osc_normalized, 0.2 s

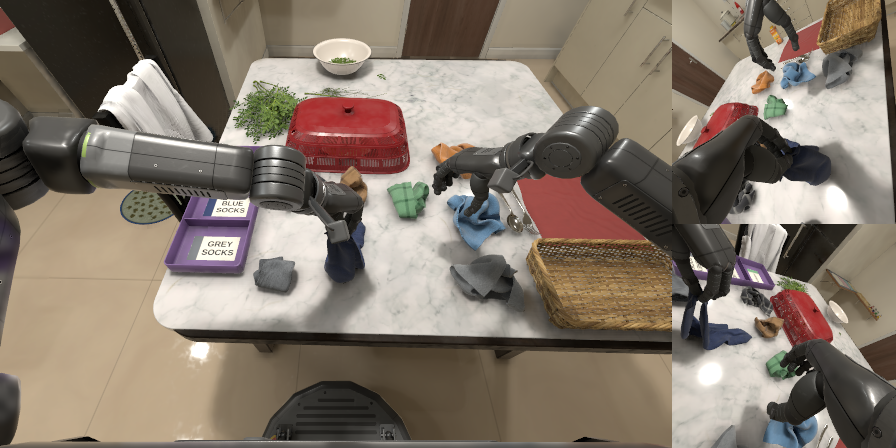R 464 -232 207, 0 0 -100, 82 57 0, 57, tips 15 11 124, 21 82 125, 4 83 125, -13 83 122, -27 85 109. L 407 -11 170, -2 2 -100, -64 76 3, 0, tips 17 -46 122, 20 -60 126, 3 -57 125, -13 -51 122, -28 -54 109. Base. Head 0 52. Camera 78 -1 642, 60 0 -80, 0 -100 0

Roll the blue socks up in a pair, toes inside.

[0.000, 0.000, 0.000, 0.000, 0.000, 0.000, -0.17, 0.000, 0.000, 0.000, 0.000, 0.000, 0.000, 0.000, 0.000, 0.000, 0.000, 0.000, 0.000, 0.000, 0.000, 0.000, -0.097, 0.055, -0.124, -0.023, -0.013, 0.001, 1.00, 0.000, 0.000, 0.000, 0.000, 0.000, 0.000, 0.000, 0.000, 0.000, 0.000, 0.000, 0.000, 0.000, 0.000, 0.000, 0.000, 0.000, 0.000, 0.000, 0.000]
